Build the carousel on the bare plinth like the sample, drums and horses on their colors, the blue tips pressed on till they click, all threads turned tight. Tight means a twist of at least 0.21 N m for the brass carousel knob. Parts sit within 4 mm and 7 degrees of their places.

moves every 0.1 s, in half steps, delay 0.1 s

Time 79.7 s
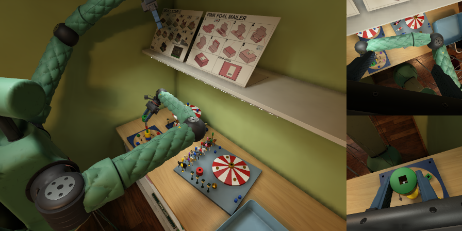C535 R440687503439569462448501586043e516632405 L483536479533594488506485401110e353541498

R498542496e489528507
R498562496e486538512
R498576496e484550510
R498580496e482554514
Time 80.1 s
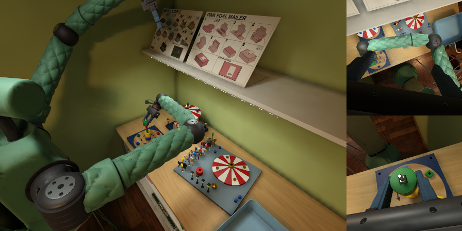C535 R440698503439570462448501586043e515635406 L483536479533594488506485401110e353541498

R497574498e481548511
R498564496
R498544496
R498526496
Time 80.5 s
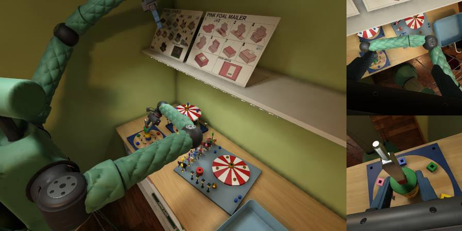C535 R440713503439569462448501586043e513644407 L483535479533594488506485401110e353541498

hold
R498500496
hold
hold
R500496497500500500500
